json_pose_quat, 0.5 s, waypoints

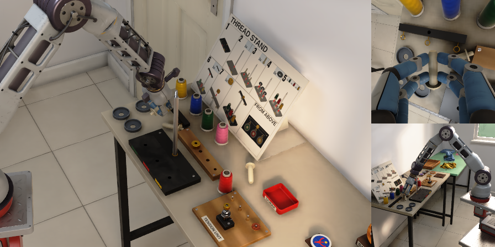R 605 -540 89, 40 -19 -90, -81 -53 -24, 9, tips 18 -12 145, 18 13 146, -18 12 146, -18 -13 145. Camera -892 -281 1363, 73 -17 -66, -20 -98 3
{"arm": {"position": [0.605, -0.540, 0.089], "rotation": [0.015, -0.846, 0.483, -0.225], "gripper": 0.009, "thumb": [0.018, -0.012, 0.145], "index": [0.018, 0.013, 0.146], "middle": [-0.018, 0.012, 0.146], "ring": [-0.018, -0.013, 0.145]}}

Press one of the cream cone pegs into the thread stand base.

{"arm": {"position": [0.526, -0.505, 0.105], "rotation": [-0.055, -0.804, 0.365, -0.466], "gripper": 0.000, "thumb": [0.018, 0.016, 0.128], "index": [0.018, -0.027, 0.119], "middle": [-0.018, -0.028, 0.120], "ring": [-0.018, 0.027, 0.119]}}
